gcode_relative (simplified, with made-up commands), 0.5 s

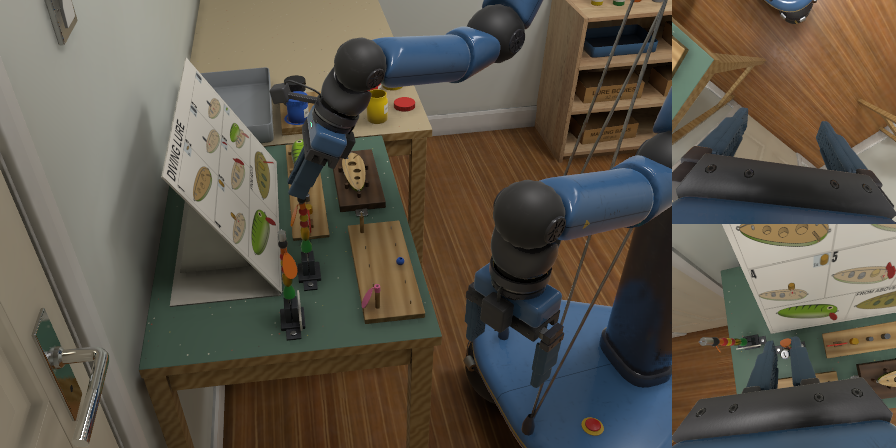R 667 6 194, 47 -8 -88, -17 -99 0, 21. L 478 376 132, 0 0 -100, -42 91 0, 94. Camera 814 897 814, -18 -77 -62, -96 26 -5

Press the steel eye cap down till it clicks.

T1 G91 G1 X-0.3 Y-0.3 Z20.6 A0.6 B3.8 C0.2 S8.2
